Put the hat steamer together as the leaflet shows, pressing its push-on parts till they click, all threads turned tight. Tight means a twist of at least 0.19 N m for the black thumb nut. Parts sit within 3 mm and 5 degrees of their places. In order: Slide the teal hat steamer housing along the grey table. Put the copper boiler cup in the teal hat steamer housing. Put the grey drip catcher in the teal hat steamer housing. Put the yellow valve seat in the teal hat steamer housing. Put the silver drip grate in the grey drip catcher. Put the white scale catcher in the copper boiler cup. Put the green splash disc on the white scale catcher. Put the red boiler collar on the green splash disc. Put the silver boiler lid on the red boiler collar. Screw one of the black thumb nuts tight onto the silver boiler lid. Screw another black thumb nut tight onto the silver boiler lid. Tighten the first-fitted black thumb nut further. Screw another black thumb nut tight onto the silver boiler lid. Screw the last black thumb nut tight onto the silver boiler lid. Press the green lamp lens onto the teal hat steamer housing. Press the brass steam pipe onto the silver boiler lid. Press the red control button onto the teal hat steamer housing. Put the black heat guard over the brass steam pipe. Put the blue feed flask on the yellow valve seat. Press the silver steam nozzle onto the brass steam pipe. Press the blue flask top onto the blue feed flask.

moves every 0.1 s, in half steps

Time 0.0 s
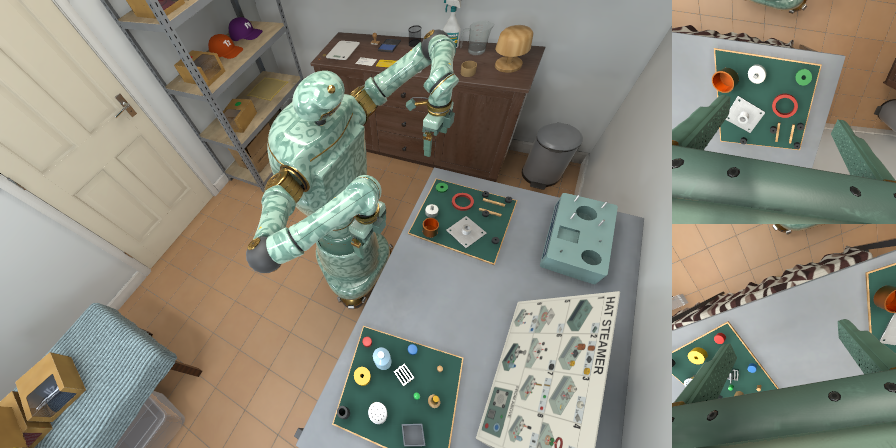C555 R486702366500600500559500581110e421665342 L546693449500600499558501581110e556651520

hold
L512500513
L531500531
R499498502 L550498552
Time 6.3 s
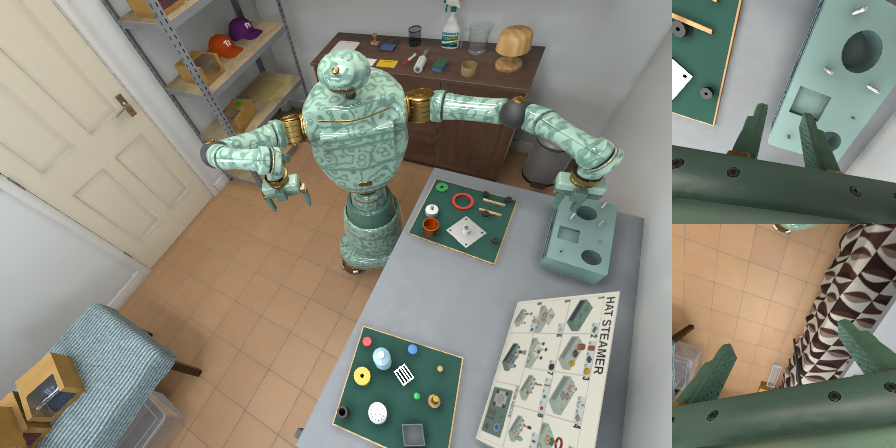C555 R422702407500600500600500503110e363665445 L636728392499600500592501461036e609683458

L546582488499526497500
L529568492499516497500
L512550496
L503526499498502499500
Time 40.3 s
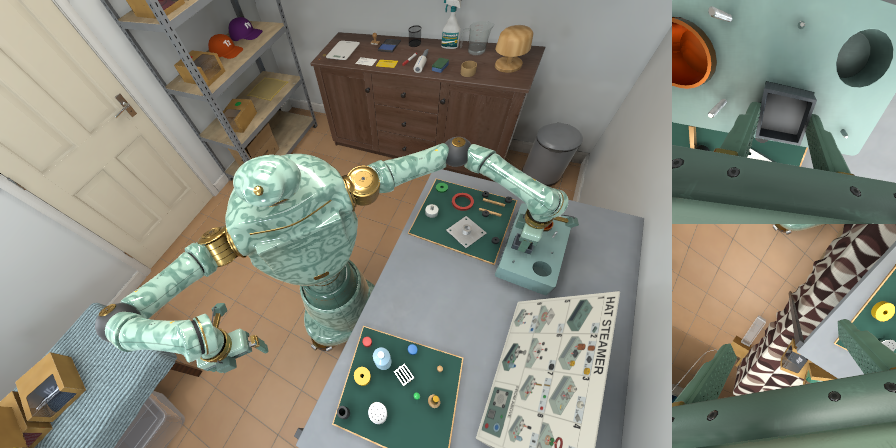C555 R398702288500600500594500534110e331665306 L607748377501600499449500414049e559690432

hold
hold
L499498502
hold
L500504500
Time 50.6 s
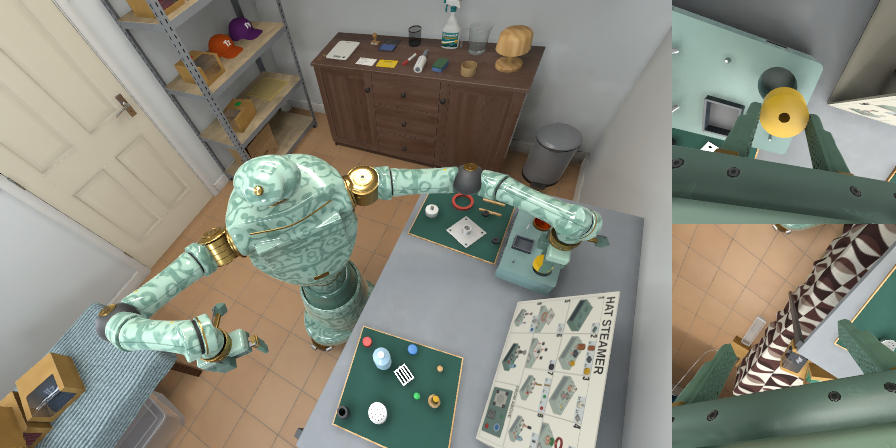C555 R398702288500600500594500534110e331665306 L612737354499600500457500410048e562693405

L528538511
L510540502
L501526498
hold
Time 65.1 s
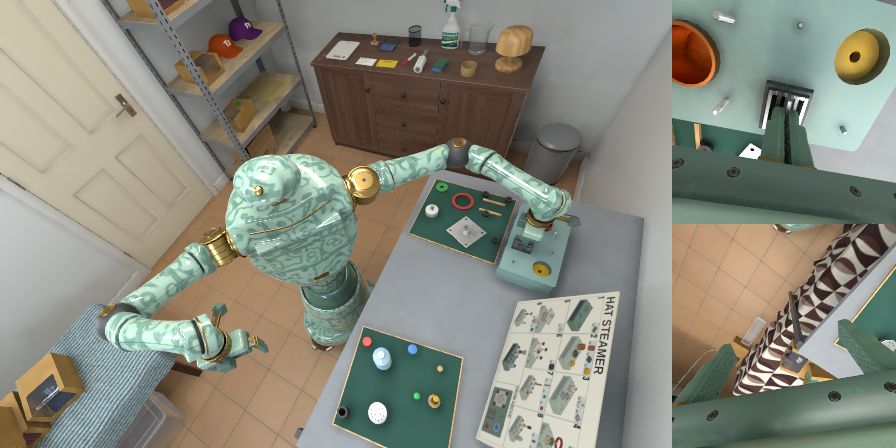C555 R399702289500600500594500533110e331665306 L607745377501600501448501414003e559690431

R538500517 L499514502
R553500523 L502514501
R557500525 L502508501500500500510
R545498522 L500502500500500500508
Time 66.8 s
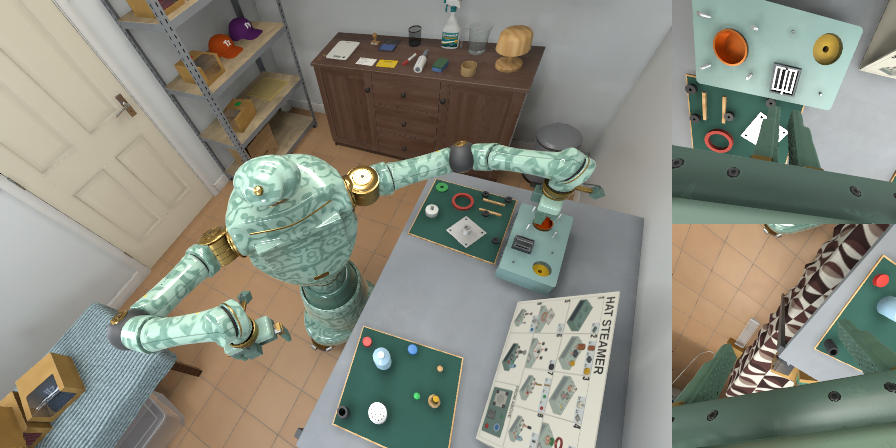C555 R413702295500600500594500534110e343663300 L607713377501600500448500414011e561688424

hold
hold
B499502504
B496506515
R501498503 B493512530
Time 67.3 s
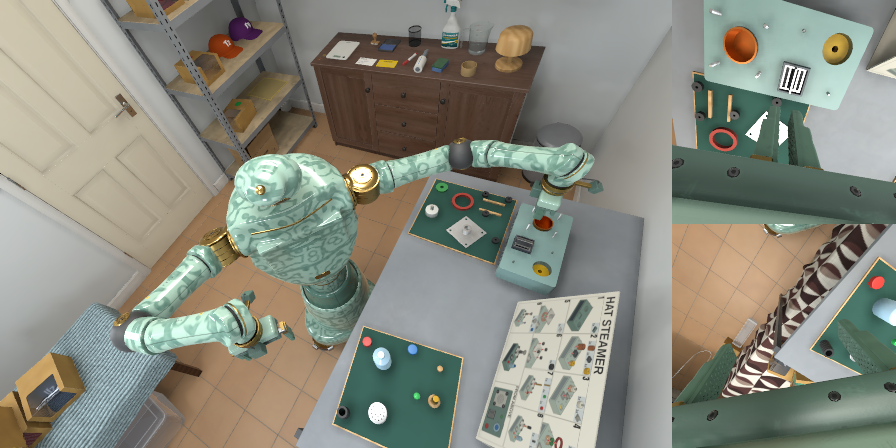C555 R417702296500600500593500536110e346663300 L609713384501600501451501413011e561688428

B489518544
B486522556
B483525564
L499498502 B482527569
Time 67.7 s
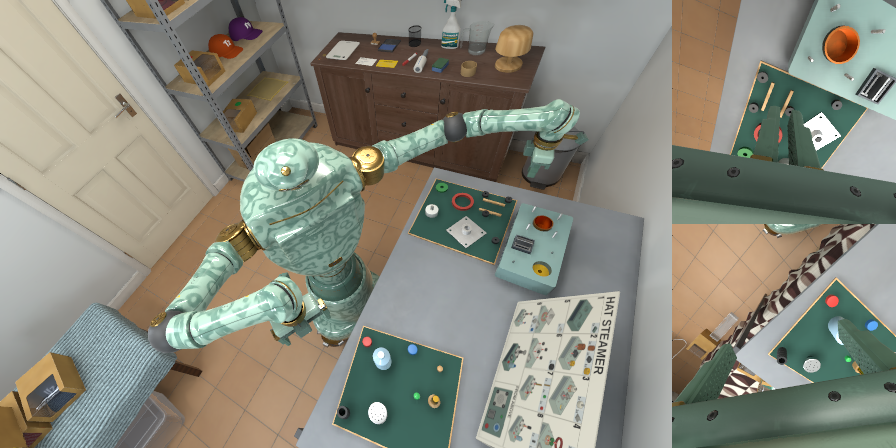C555 R444702307500600500585500552110e370663298 L617714427500600501467501406011e562688459

B482527569
B483526565
B485523558
B488519547
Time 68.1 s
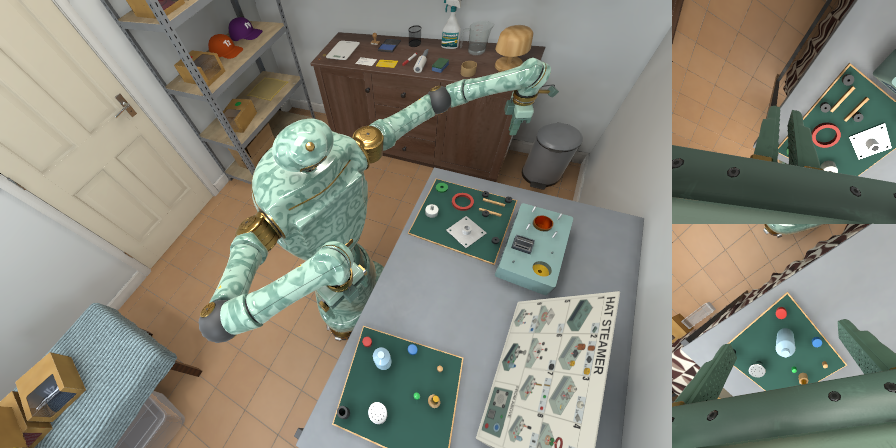C555 R470702324500600500574500567110e400663301 L617714475500600500485500401011e557688496

B492513534
B496507518
B498504509
B499507514
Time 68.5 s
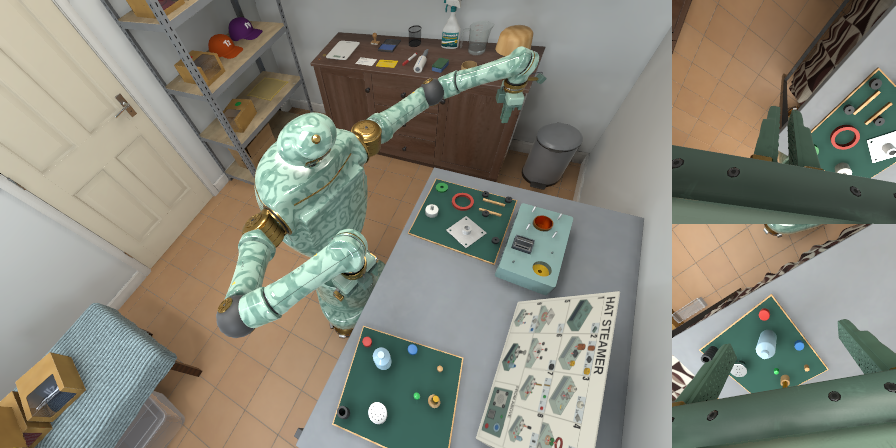C555 R476702329500600500570500571110e410663304 L615713488500600501491501400011e553688509

B499514530
B498522545
B496528557
B496531564
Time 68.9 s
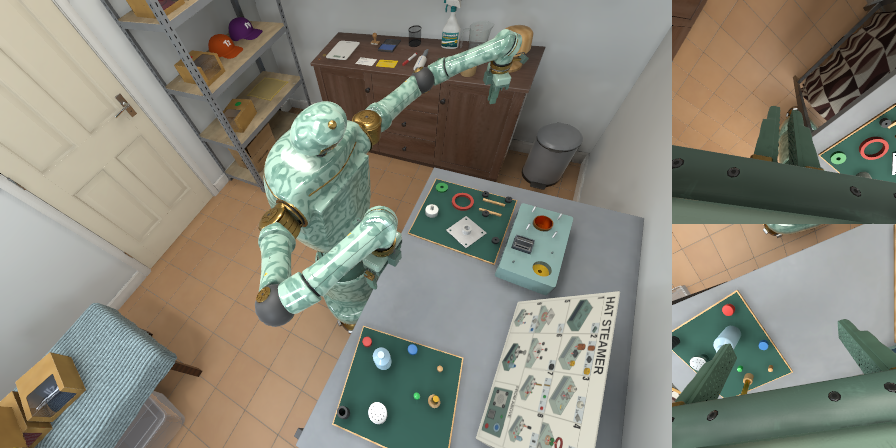C555 R497702345500600500559500581110e432663309 L611714523500600501506501400011e547688531

B495533568
B495533568
B496531565
B497527557
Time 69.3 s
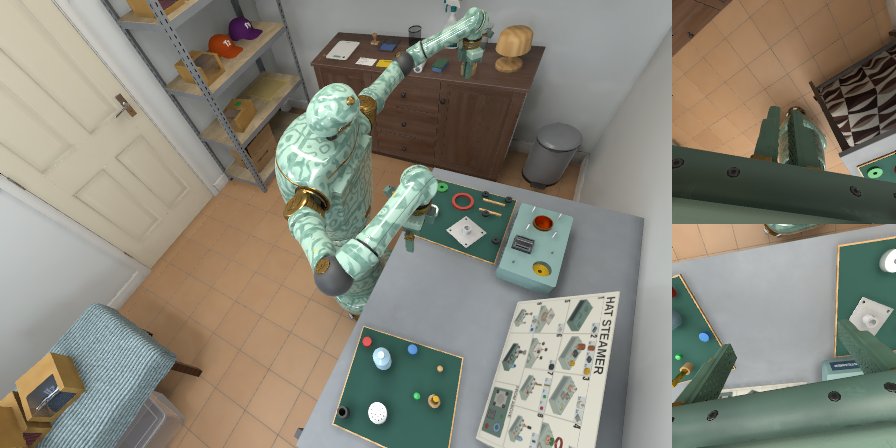C555 R521702371500600500541500591110e465663322 L597714568500600500526500403011e533688563

B497522545
B498515531
B499507515
hold
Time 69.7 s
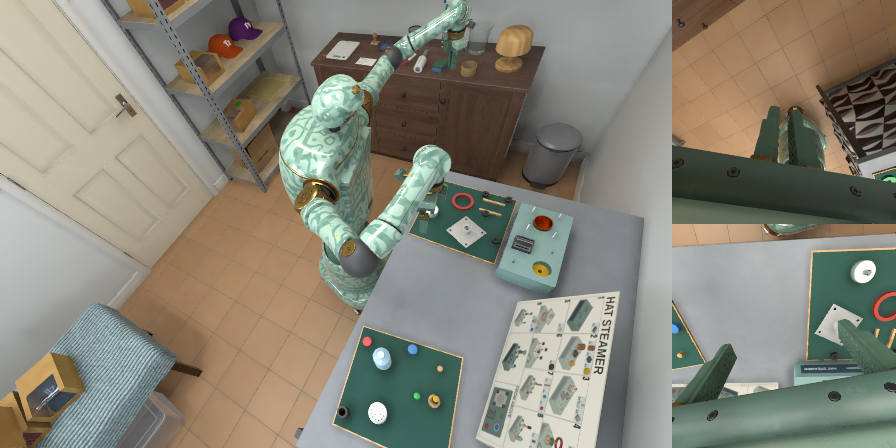C555 R529702383500600500534500594110e480663332 L589714585500600500533500406011e523688578

hold
hold
hold
R503512519500510500493
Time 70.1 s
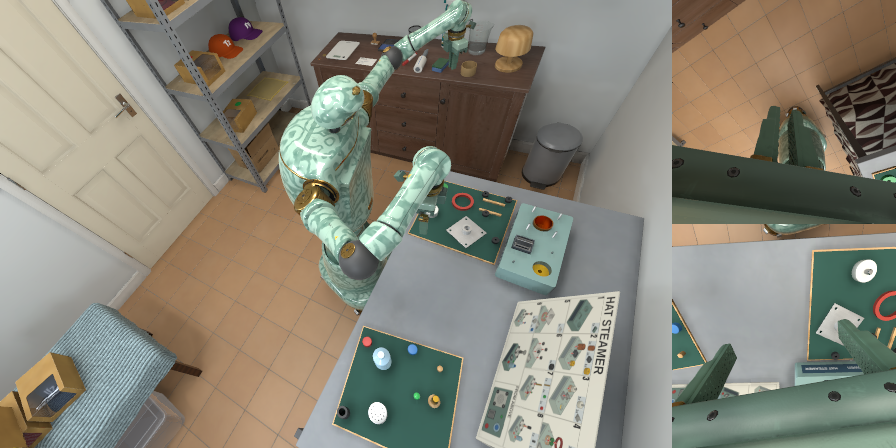C555 R529702383500600500535500594110e480663331 L589714584500600501533500406011e523688578

R509526532500522500482
R513534544500530500500
R513538550500534500490
R513540550500536500500
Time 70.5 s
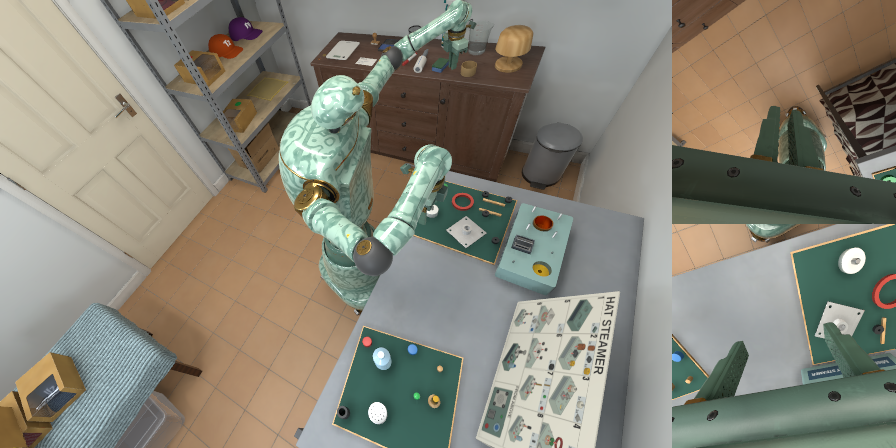C555 R532710392500600499556501583082e488667335 L589713584500600501533501406011e523688578

R513538548500536500490
R514536546501536498500
R512536546501536498489
R514542557502536501500
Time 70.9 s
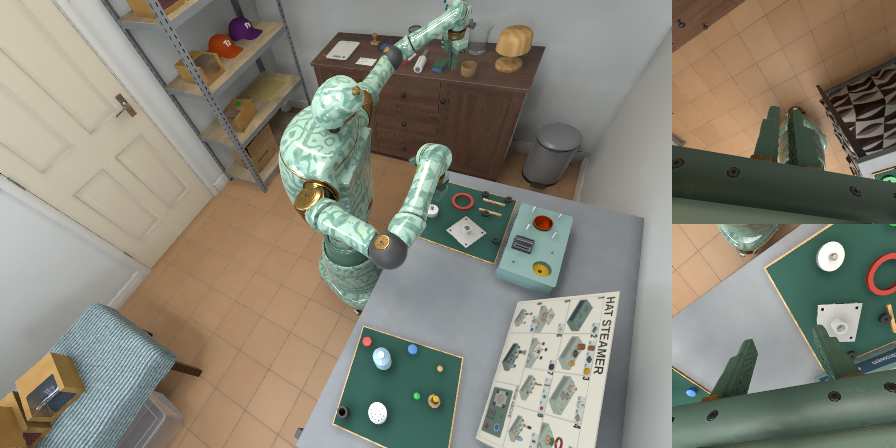C555 R535718403500600499577500564061e497672341 L589713584500600501533501406011e523688578

R519550566502536501490
R519552567500536500500
R518550563501536498489
R516546558501538498500e538546545
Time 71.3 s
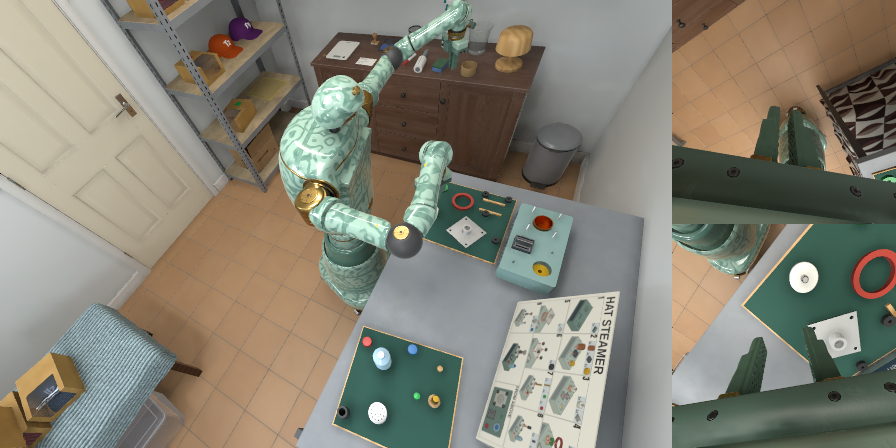C555 R539730417500600500591501541040e508680351 L589713584500600501533501406011e523688578

R515544555501536498492
R513546548500534500500
R511548539500530500500
R508548524501516498500
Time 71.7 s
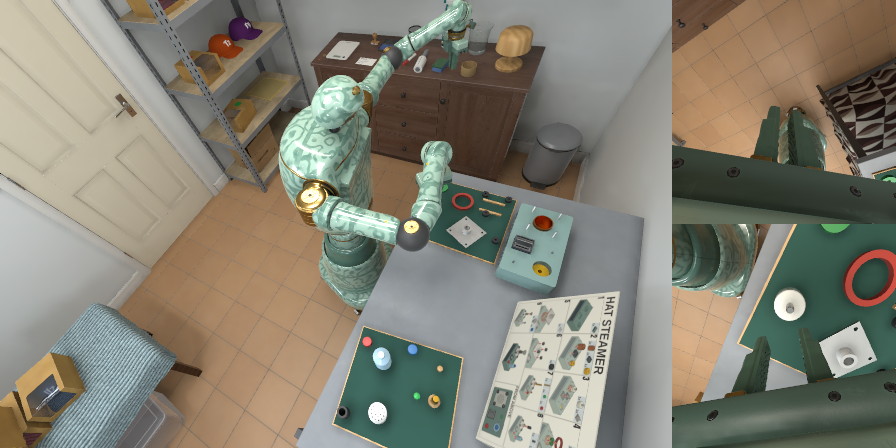C555 R542740427499600499598501518032e514689360 L589714584500600501533501406011e523688578

R502544512
R499528504
hold
hold
hold
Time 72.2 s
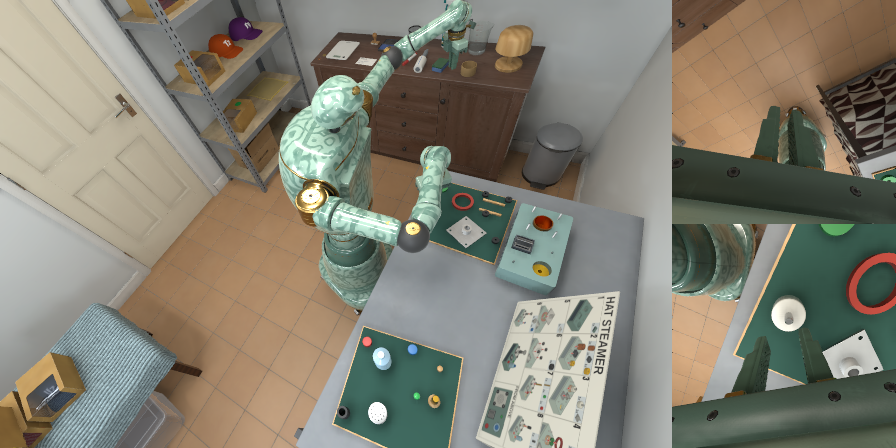C555 R542745428500600500598500518032e515693361 L589713584500600501533501406011e523688578

hold
hold
R499498497
hold
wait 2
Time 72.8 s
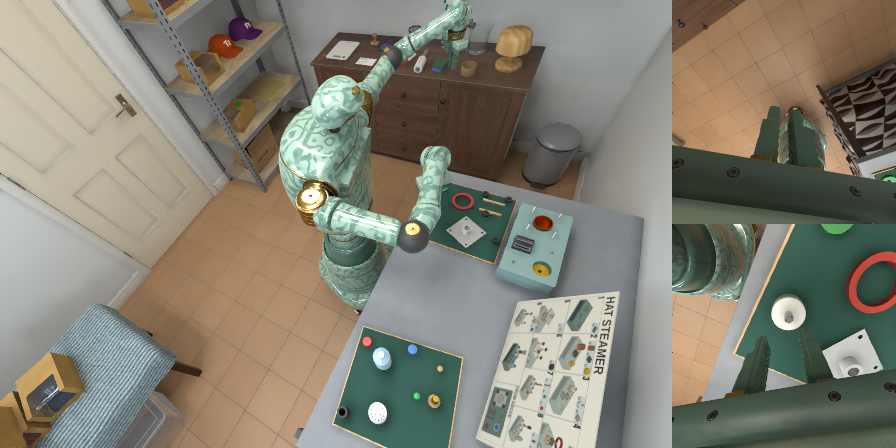C555 R542745428500600500598500518032e515693361 L589713584500600501533501406011e523688578

R503518503500502500497
R507538505
R506546507
R505544504
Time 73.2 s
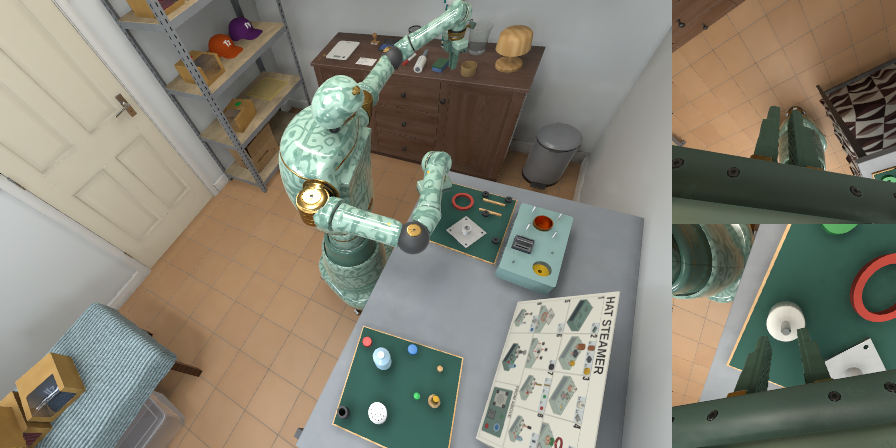C555 R544753429500600500599500517029e515697362 L589714584500600501533501406011e523688578

R503538503
R499532502e499526504
R500520500e497520501
R500510500
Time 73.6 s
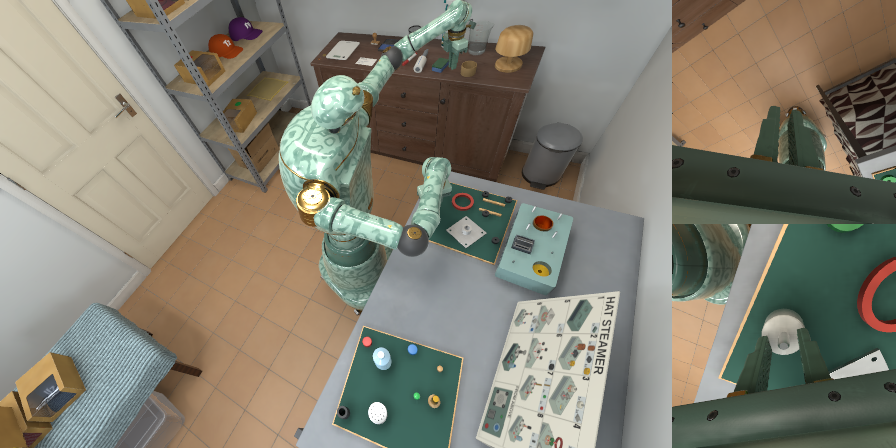C555 R544759429500600500599500517029e515702363 L589713584500600501533501406011e523688578

hold
hold
R498500499500500500479
hold
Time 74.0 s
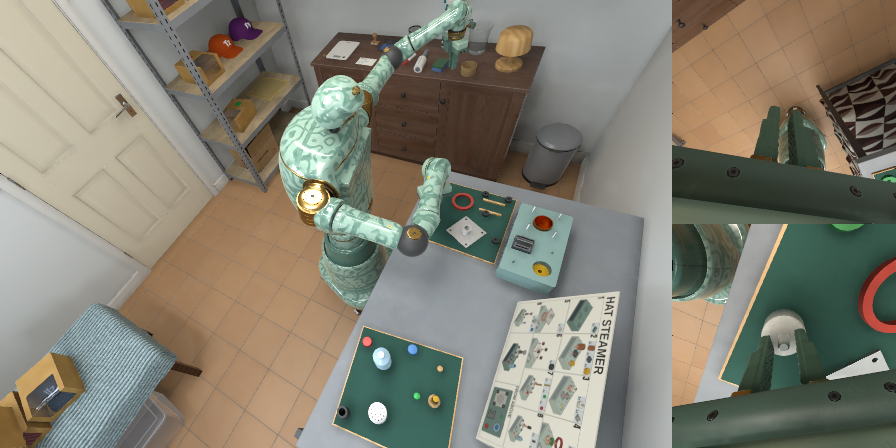C555 R544760429500600500599500517011e515702363 L589713584500600501533501406011e523688578

hold
hold
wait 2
R500482500
R500464500
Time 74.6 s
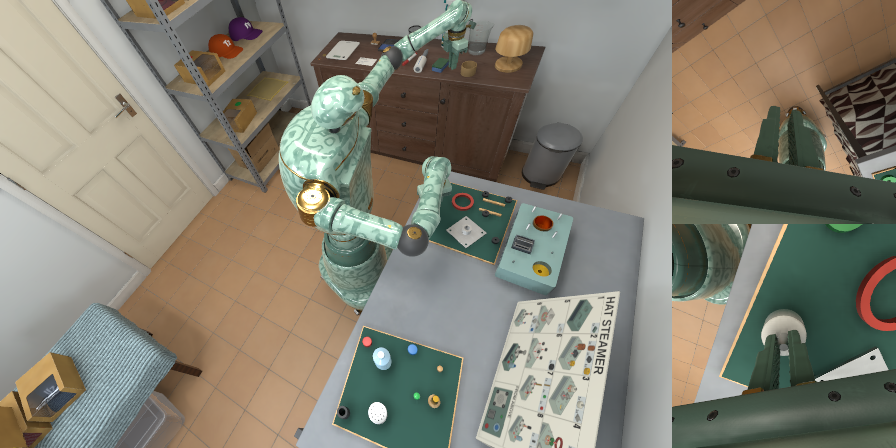C555 R544757429500600500599500517011e515702363 L589713584500600501533501406011e523688578

R498460499
R498468499
R500482500
hold
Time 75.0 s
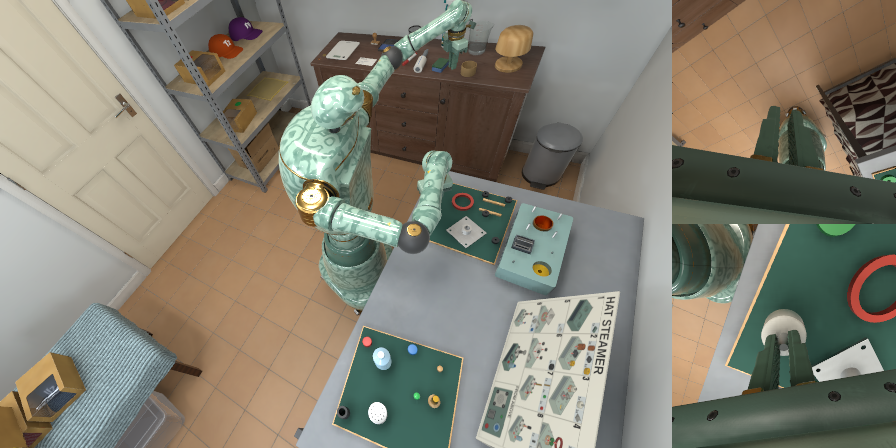C555 R544752429500600500599500517011e515697363 L589713584500600501533501406011e523688578

R497498501
hold
hold
B500500506
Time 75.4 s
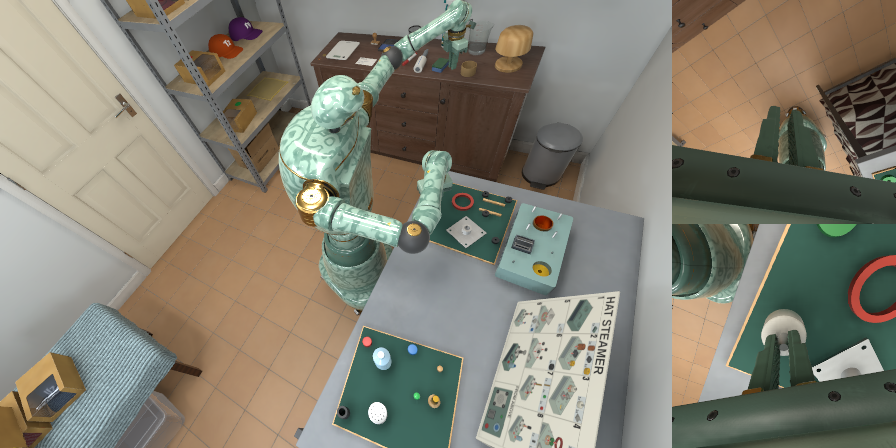C555 R544752429500600500599500517011e515697363 L589713584500600501533501406011e523688578

B500500518
B501500530
B501501541
B501501552
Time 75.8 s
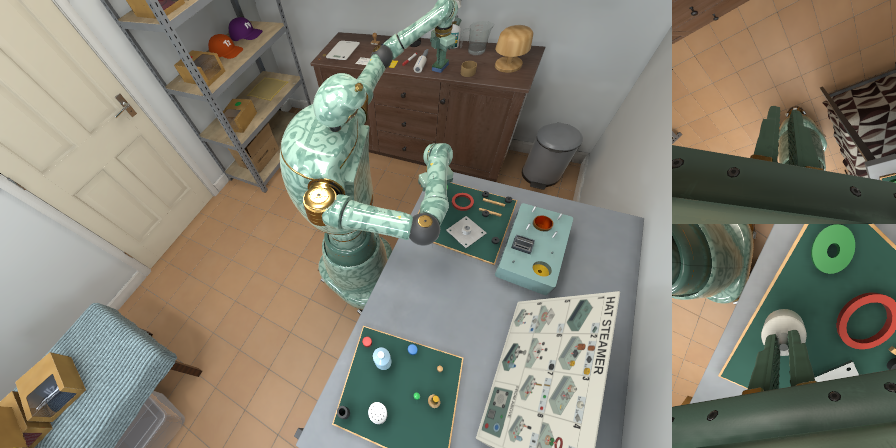C555 R547752439500600500596500527011e523697369 L576713598500600501543501410011e513688584

B502501561
B502501567
B502502572
B502502575
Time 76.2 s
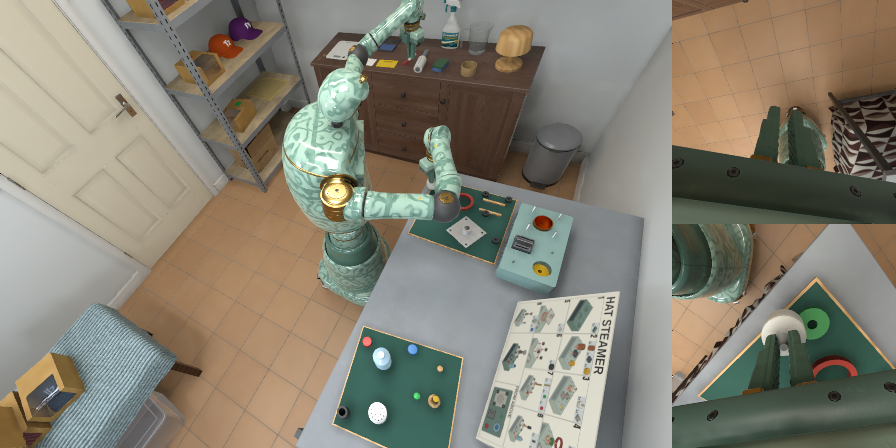C555 R550752460500600500588500547011e541697386 L545713622500600501561501421011e488688595

B502501576
B501501574
B501501570
B501501565
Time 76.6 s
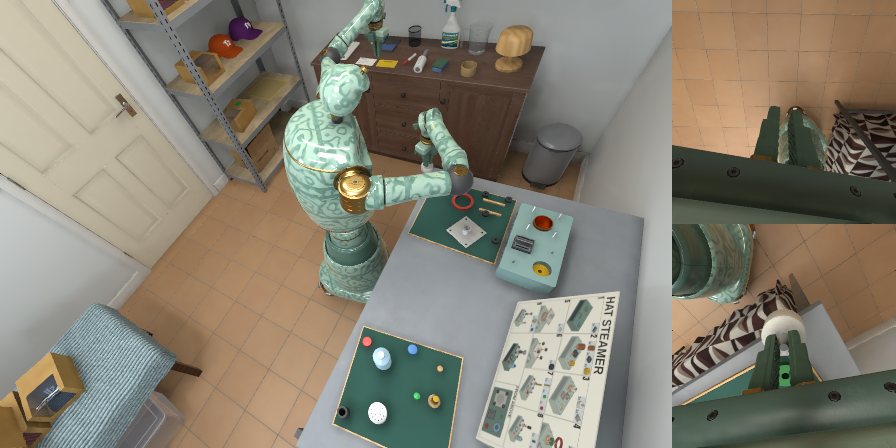C555 R548752483500600500576500565011e555697409 L507713640500600500577500436011e457688600

B502501557
B502501547
B501501537
B500501526
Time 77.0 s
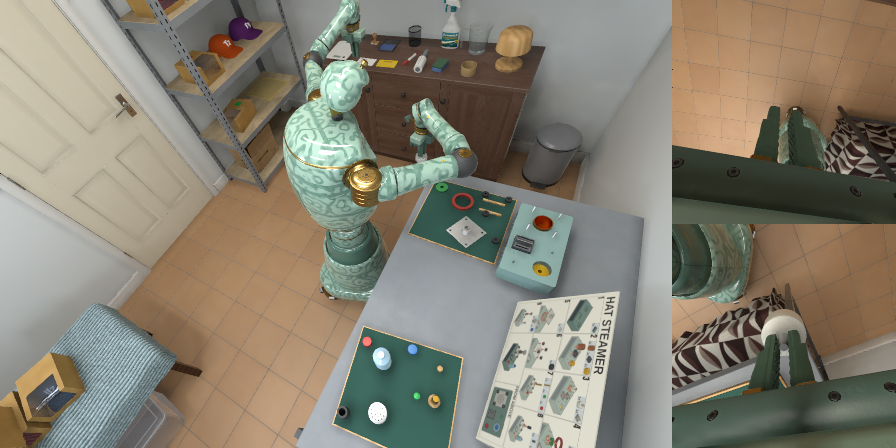C555 R544752496500600500566500575011e562697426 L483714646500600500585500447011e436688600

B500500513
hold
hold
hold
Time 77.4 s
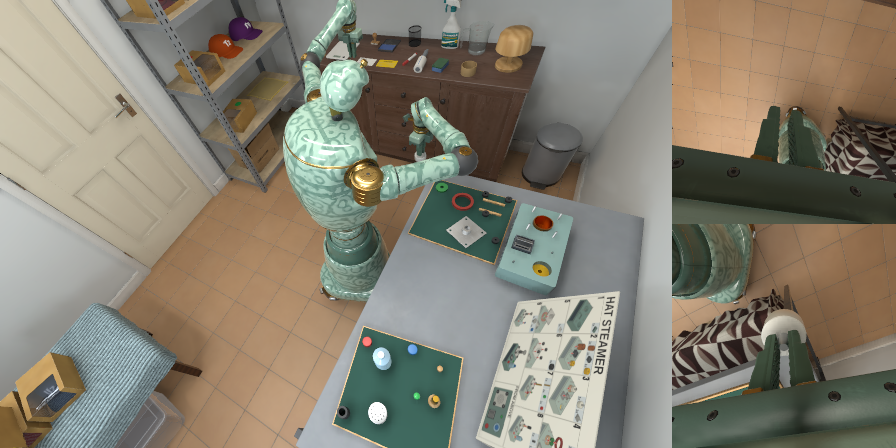C555 R544752497500600500566500576011e563697428 L480713646500600501585501448011e433688600

hold
hold
hold
R502498494500502500500
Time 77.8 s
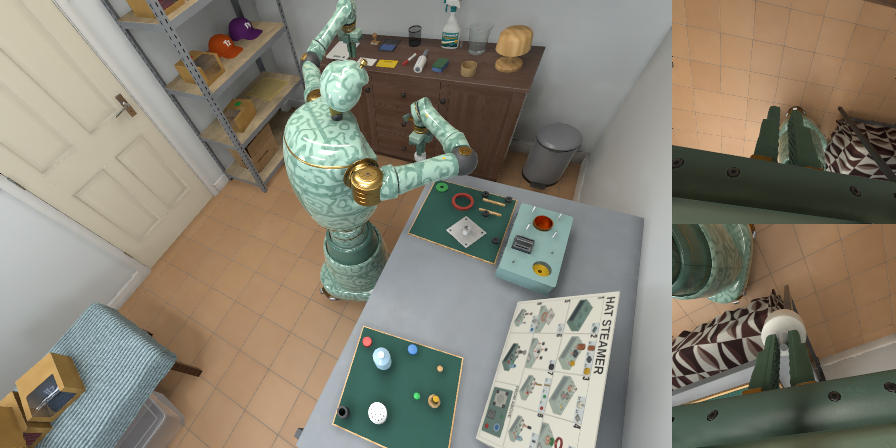C555 R544752497500600500566500575011e563697428 L480713646500600500585501448011e433688600

R518494477500508500500
R535490454500518500500
R552486432500526500500
R560484423500530500500
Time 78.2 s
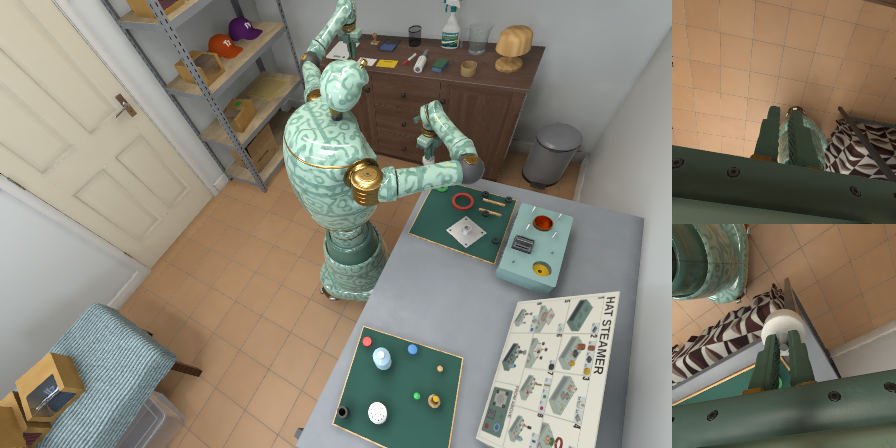C555 R553749486500600500576500565011e565696418 L480713646500600500585500448011e433688600

R564482420498532499500
R564482420498532499500
R564482420498534499500e494494418
R564482420498534499500
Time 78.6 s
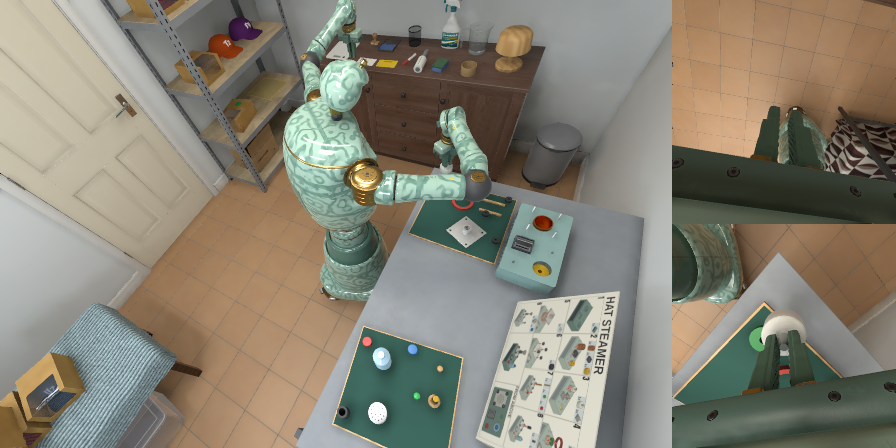C555 R567746469500600500590500543011e565694399 L480713646500600500585500448011e433688600

R564484420500534500500
R563484422500536500500
R560484423498534499500
R560482423498532499500
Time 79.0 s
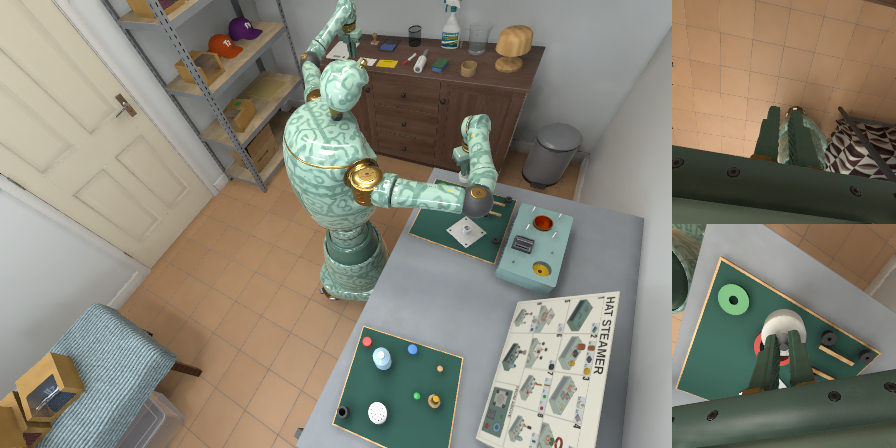C555 R580742451500600500598500519011e562692384 L480713646500600500585500448011e433688600

R562482423498528499500
R563484422498524499500
R564482420500524500500
R564482420500524500500
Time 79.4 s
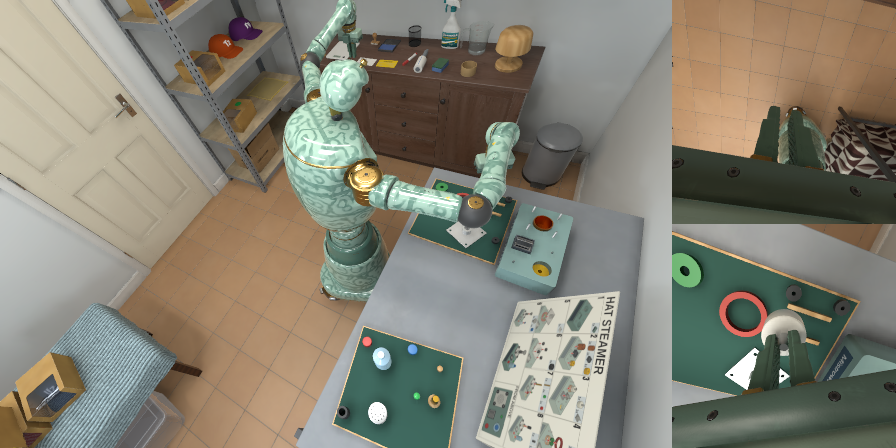C555 R594738434499600500600501499011e557689374 L480713646500600500585500448011e433688600

R564482420498524499500
R564482418499526497500
R564484420499528497500
R564482420498530499500
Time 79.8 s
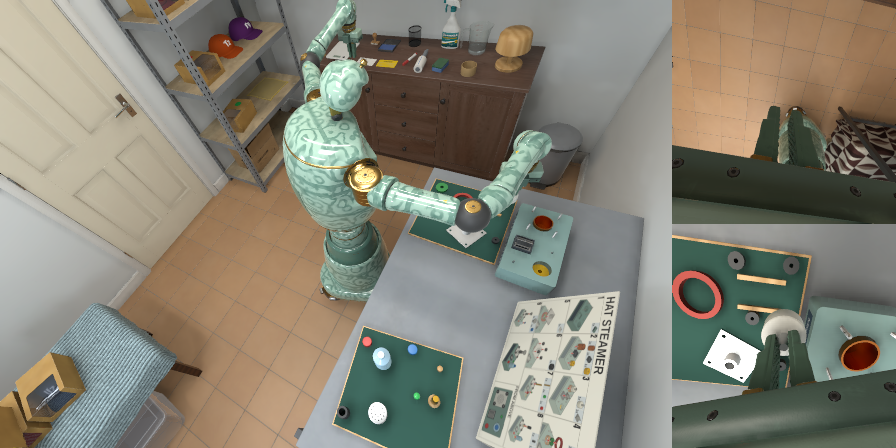C555 R608735416499600500598501479011e555687369 L480713646500600500585500448011e433688600

R564482420498530499500
R566482420499530497500
R563482422499530497500
R558486428498528499500
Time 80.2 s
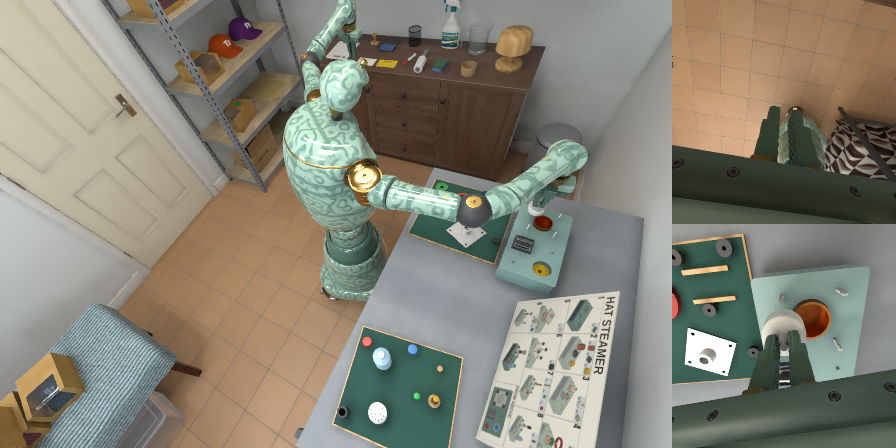C555 R622731398499600500590501457011e556684371 L480713646500600501585501448011e433688600

R545498445498522499500
R529514464498514499500
R515530482499506497500
R507538494499502497500
